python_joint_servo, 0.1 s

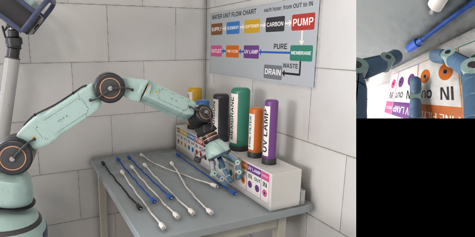R joints 9 39 66 -33 48 2, 660 -213 52, 25 -48 -84, 96 20 18, 43, tips 0 -29 147, 26 15 147, -26 15 147. Torso joints 128. Base. Camera 4 -1270 523, 39 90 -20, 92 -39 0
arm.servo_j([0.153, 0.673, 1.155, -0.581, 0.838, 0.037])
arm.gripper.move(0.043)
arm.move_thumb(0.000, -0.029, 0.147)
arm.move_index(0.026, 0.015, 0.147)
arm.move_middle(-0.026, 0.015, 0.147)
torso.move(0.128)
base.move(0.000, 0.000, 0.000)

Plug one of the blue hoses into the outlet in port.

arm.servo_j([0.162, 0.689, 1.182, -0.612, 0.771, 0.092])
arm.gripper.move(0.035)
arm.move_thumb(0.000, -0.024, 0.147)
arm.move_index(0.022, 0.013, 0.147)
arm.move_middle(-0.022, 0.013, 0.147)
